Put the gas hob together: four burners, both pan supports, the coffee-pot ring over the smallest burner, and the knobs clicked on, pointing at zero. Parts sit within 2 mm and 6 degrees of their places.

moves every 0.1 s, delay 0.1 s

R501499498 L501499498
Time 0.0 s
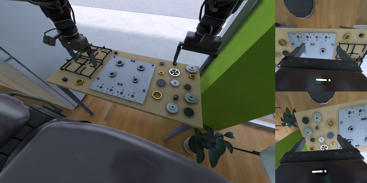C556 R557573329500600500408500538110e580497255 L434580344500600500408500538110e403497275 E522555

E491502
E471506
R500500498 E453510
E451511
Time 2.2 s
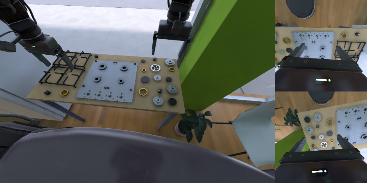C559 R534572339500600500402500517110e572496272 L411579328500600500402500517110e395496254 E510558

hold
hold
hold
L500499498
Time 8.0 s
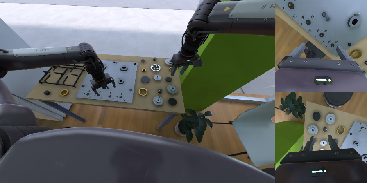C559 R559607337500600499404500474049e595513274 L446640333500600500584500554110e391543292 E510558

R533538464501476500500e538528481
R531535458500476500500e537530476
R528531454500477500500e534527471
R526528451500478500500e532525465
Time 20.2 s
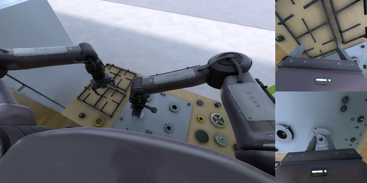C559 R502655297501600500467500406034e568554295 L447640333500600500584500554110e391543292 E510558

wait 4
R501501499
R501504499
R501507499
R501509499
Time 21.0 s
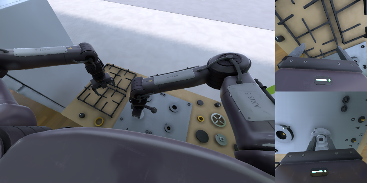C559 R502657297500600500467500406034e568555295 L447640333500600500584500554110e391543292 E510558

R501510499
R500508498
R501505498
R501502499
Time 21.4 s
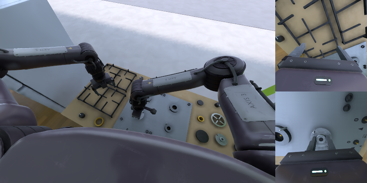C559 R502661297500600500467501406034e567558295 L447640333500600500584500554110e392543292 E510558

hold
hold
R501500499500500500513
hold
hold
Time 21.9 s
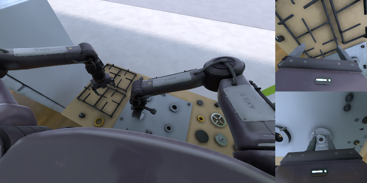C559 R502661297500600500467500406034e567558295 L447640333500600500584500554110e391543292 E510558

hold
hold
hold
R501495498
R501487498
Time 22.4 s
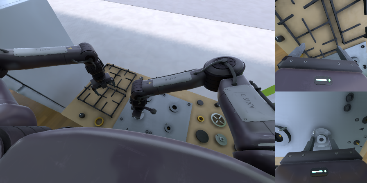C559 R502661297500600500467500406047e567558295 L447640333500600500584500554110e391543292 E510558

R512484496
R532487490501501500500e531487495
R549492485500503501500e547489488
R557495482500503501500e554490482
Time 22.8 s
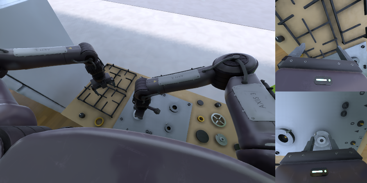C559 R509655295501600501467501406047e575553294 L447639333500600500584500554110e392543292 E510558

R559497481500503500500
R559498480500504499500
R558498482500505500500
R559499481500505500500e552491456
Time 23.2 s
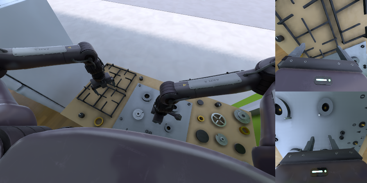C559 R534653288500600501461501408047e598549284 L446639333500600500584500554110e391543292 E510558

R560499481500505500500e549491448
R560499481500505500500e545495441
R559500482500504500500e539498433
R557500482500504500500e532504427
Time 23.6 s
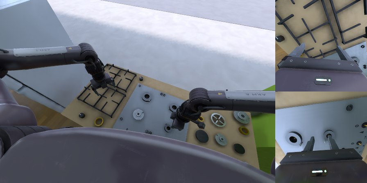C559 R560654280500600501455500411047e621547260 L446640333500600500584500554110e391543292 E510558

R556500481500505500500e523513421 Le502500503
R558501481500505500500e513515418
R560501481500505499500e503510427
R560501481500505499500e497506439
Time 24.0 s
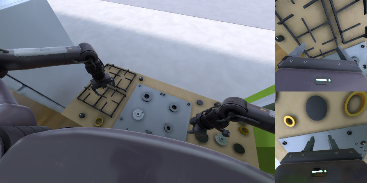C559 R585654272499600501449500414047e631550224 L446639333500600500584500554110e391543292 E510558

R559501482500504499500e492503450
R559502481500504499500e491500460
R555502483500503500500e491501471
R548503485500502500500
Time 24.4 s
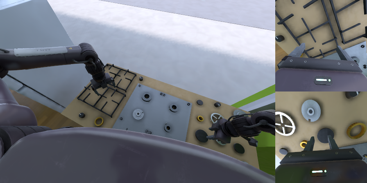C559 R611655265499600501443500418047e628553200 L446640333500600500584500554110e391543293 E510558

R537503488500502499500
R525504491
R514503495
R506501497
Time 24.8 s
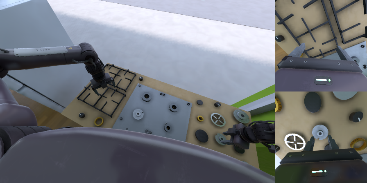C559 R629657259499600501441500419047e625552194 L446640333500600500584500554110e391543293 E510558

hold
hold
hold
hold
R498499500
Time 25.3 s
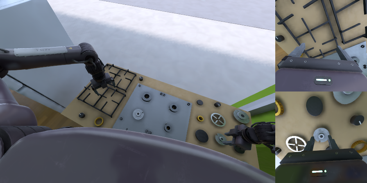C559 R630657259500600501441500419047e626552193 L446640333500600500584500554110e391543293 E510558

R497499500
hold
hold
R498507500500501500492
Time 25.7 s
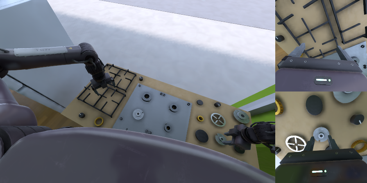C559 R630657259500600501441500419047e626552193 L446640333500600500584500554110e391543293 E510558

R497514500
R497515500500500500500
R498512500
R499506499
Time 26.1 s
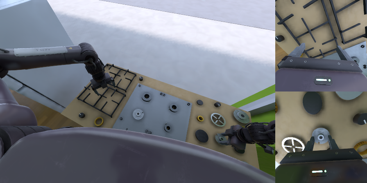C559 R629663259500600500440500420043e627552197 L446640333500600500584500554110e391543293 E510558

hold
R499499499500500500500
hold
hold
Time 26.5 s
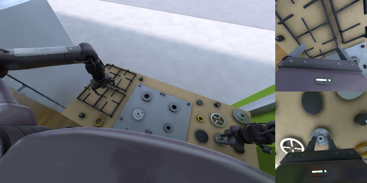C559 R629664259499600500440500420039e627552198 L446640333500600500584500554110e391543293 E510558

hold
R500499499500500500480
hold
hold
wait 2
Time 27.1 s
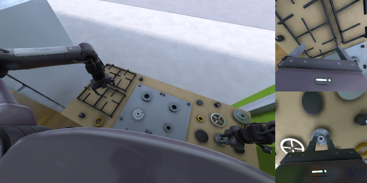C559 R629664259499600500440500420026e627552198 L446640333500600500584500554110e391543293 E510558

hold
R498495500
R497487500
R488480504
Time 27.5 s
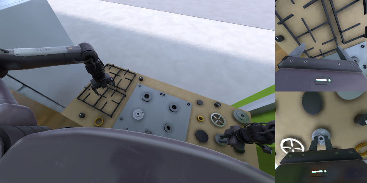C559 R629663259499600500440500420024e627552196 L446640333500600500584500554110e391543293 E510558

R473478511500502500500e501502503
R458480517500503499500e504504513
R448484519500504500500
R443487519500505500500
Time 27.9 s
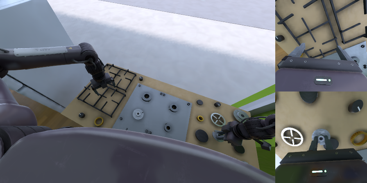C559 R618655264500600500438500421024e627553198 L446640333500600500584500554110e391543293 E510558

R441491517500505500500
R441493515500505500500
R440495512500506501500
R439496509500506501500e498496566
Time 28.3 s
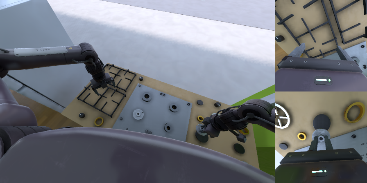C559 R593651272501600500433501426024e631552216 L446640333500600500584500554110e391543293 E510558

R440498506500506500500e490497572
R440499505500506500500e482501574
R439501502500505501500e471506572
R448506500500503501500e470509560
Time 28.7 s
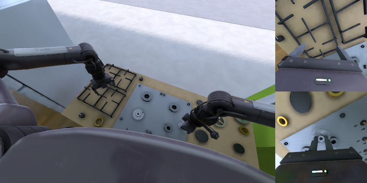C559 R566650275501600500426500432024e627551247 L446640333500600500584500554110e391543292 E510558

R466513498500502500500
R482513499
R494507499
R500502499
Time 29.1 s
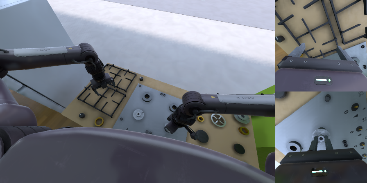C559 R550655275501600500424500435024e617556266 L446640333500600500584500554110e391543292 E510558

R502501499
hold
hold
hold
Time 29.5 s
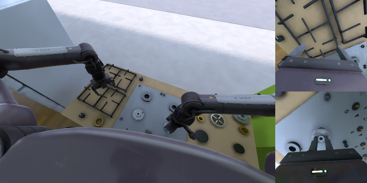C559 R550656275500600500424500435024e616556266 L446640333500600500584500554110e391543292 E510558

hold
hold
R502499498
hold
hold
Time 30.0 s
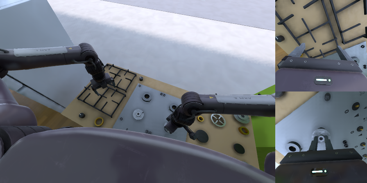C559 R550655275500600500424500435024e617556266 L446640333500600500584500554110e391543292 E510558

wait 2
R500500498
hold
R500499498
hold
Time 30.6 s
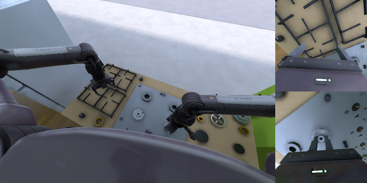C559 R550656275501600500424500435024e617556266 L446640333500600500584500554110e391543292 E510558

hold
hold
R500502499500501500500
R500504499
R500507499
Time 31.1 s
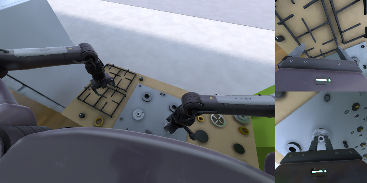C559 R550656275501600500424500435024e617556266 L446640333500600500584500554110e391543292 E510558

R500510499
R500510499
R500508499
R501505498
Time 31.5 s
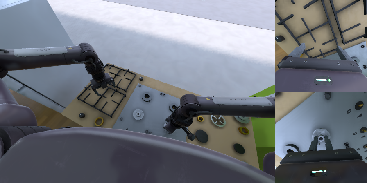C559 R550660275501600500424500435024e616559266 L446640333500600500584500554110e391543292 E510558

R501503499
hold
hold
R500500499500500500540
R500500499500500500540
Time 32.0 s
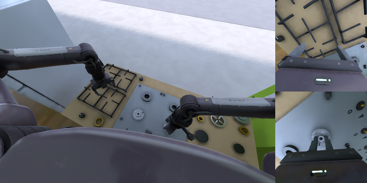C559 R550661275500600500424500435024e616560266 L446640333500600500584500554110e391543292 E510558

R500500499500500501540
R500500499501500501540
R500500499501500500528
hold
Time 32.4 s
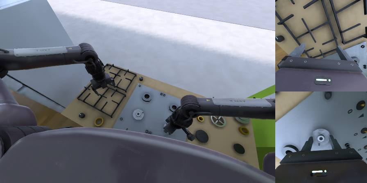C559 R550661275500600500424500435065e616560266 L446640333500600500584500554110e391543292 E510558

hold
hold
R501495499
R502487499
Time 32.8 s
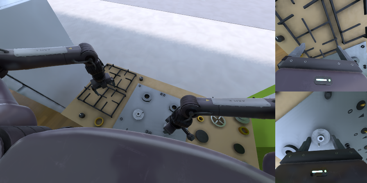C559 R550661275500600500424500435071e616560266 L446640333500600500584500554110e391543292 E510558

R513484501500499500500
R533488503500498500500e522484468
R549493506500496500500e527484453
R558496507500495500500e525488445
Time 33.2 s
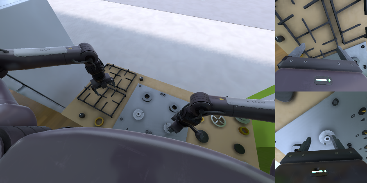C559 R560656276500600500425500434071e622555258 L446640333500600500584500554110e391543292 E510558

R561497508500494500500
R561498508500492500500
R561498508500492500500
R560498508500492500500
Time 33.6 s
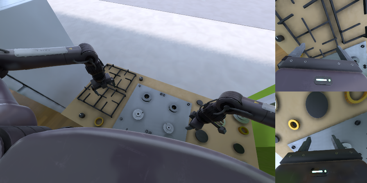C559 R586655281499600500432500426071e630551234 L446640333500600500584500554110e391543293 E510558

R560499508500492499500
R560499509500492499500
R561499509500491500500
R560499508500491500500
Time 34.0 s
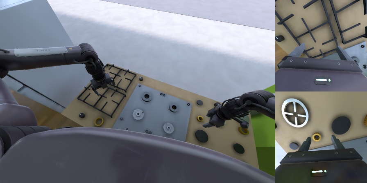C559 R614655285499600500442499419071e631551222 L446640333500600500584500554110e391543293 E510558

R560500507500492499500
R560500508500492499500
R560500509501492499500e500497519 Le502500501
R559501509501492499500
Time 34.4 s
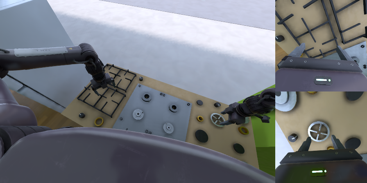C559 R640655288499600500453499412071e631551223 L446640333500600500584500554110e391543293 E510558

R560500509500492499500
R557501507500493499500
R553502507500495499500
R546503505500496500500
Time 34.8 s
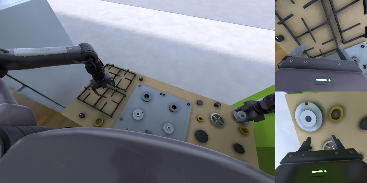C559 R667656292499600500463500407071e630551235 L446640333500600500584500554110e390543292 E510558

R537503504500497500500
R526503503500498499500
R516502502
R507500500
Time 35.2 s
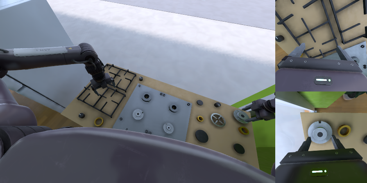C559 R681658294498600499467499406071e623559253 L446640333500600500584500554110e390543292 E510558

R501498499501500499500
hold
hold
hold
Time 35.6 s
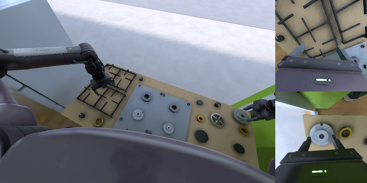C559 R683658295499600500467500406071e622561256 L446640333500600500584500554110e390543292 E510558

hold
R496499499
R495498498
hold
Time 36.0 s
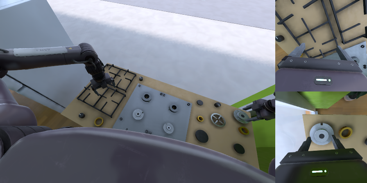C559 R683658295499600500467500406071e622561255 L446640333500600500584500554110e390543292 E510558

hold
hold
hold
R497506498
R497513497499500499500
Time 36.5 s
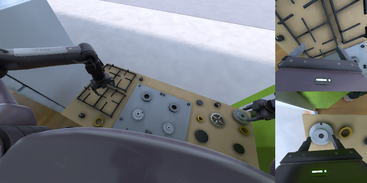C559 R682658295499600500467500406071e622560255 L446640333500600500584500554110e390543292 E510558

R497514498
R498511498
R498505499
R498500498
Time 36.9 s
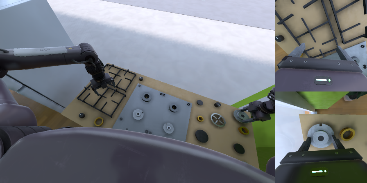C559 R682664294500600499467499406071e620565257 L446640333500600500584500554110e390543292 E510558

hold
hold
hold
hold
R498498499501500500480
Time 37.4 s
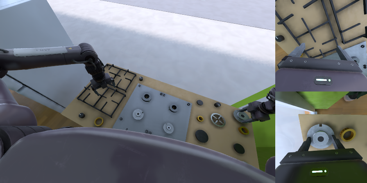C559 R682664294500600499467499406071e620565257 L446640333500600500584500554110e390543292 E510558

hold
hold
hold
hold
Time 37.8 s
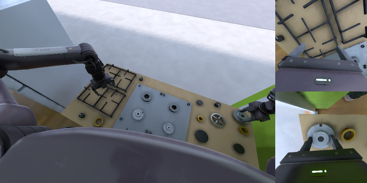C559 R682664294500600500467500406057e621565256 L446640333500600500584500554110e390543292 E510558

hold
R497494498
R497486499
R486481501500501500500
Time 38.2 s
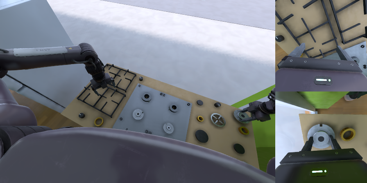C559 R682663294500600500467500406056e621564255 L446640333500600500584500554110e390543292 E510558

R468478505500503500500
R453479509500504500500
R443484512500505500500
R438490514500506500500
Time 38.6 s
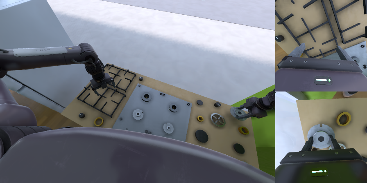C559 R667655298500600500462500407056e627554244 L446640333500600500584500554110e390543292 E510558

R438494515500508500500
R438497514500509501500
R438499513500509501500
R439499513500509501500
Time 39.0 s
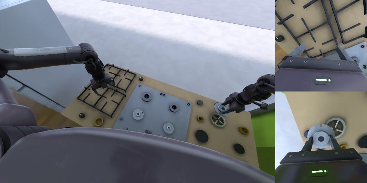C559 R641653304501600500451500413056e629552237 L446640333500600500584500554110e391543292 E510558

R439499513500510501500
R439499513500510500500e494501522
R439499513500510500500e491501528
R440498514500510500500e489503530
